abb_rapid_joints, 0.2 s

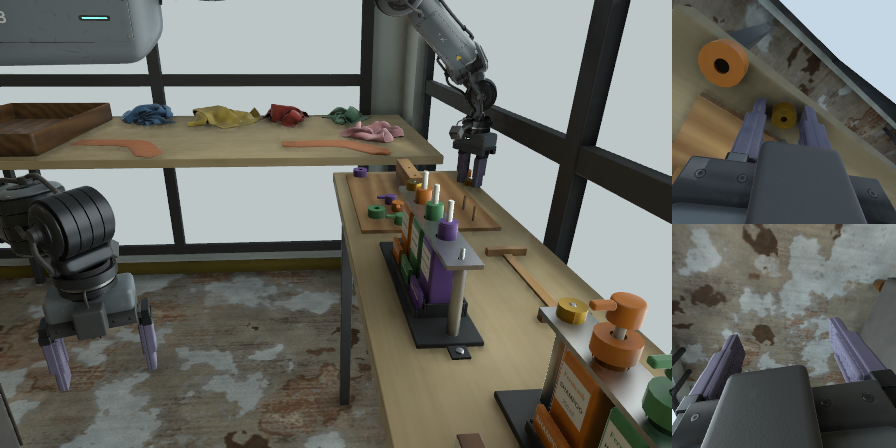R joints 7 -5 -37 91 0 -99 38, 391 24 750, 0 0 -100, 0 -100 0, 94. L joints 94 77 139 50 45 32 -130, 51 841 814, 0 0 -100, 98 19 0, 38. Torso joints 420. Base. Camera 938 128 1163, -85 34 -40, 37 93 1
T_ROB_R: MoveAbsJ [6.8,-5.2,-37.2,90.6,-0.2,-99.2,37.7], vmax, fine, tool0;
T_ROB_R: g_MoveTo 94.0;
T_ROB_L: MoveAbsJ [94.5,77.4,138.8,50.2,44.8,31.9,-129.9], vmax, fine, tool0;
T_ROB_L: g_MoveTo 37.8;
Set_torso [419.9];
Set_base [0.0,0.0,0.0];

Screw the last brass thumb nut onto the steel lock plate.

T_ROB_L: g_MoveTo 16.8;
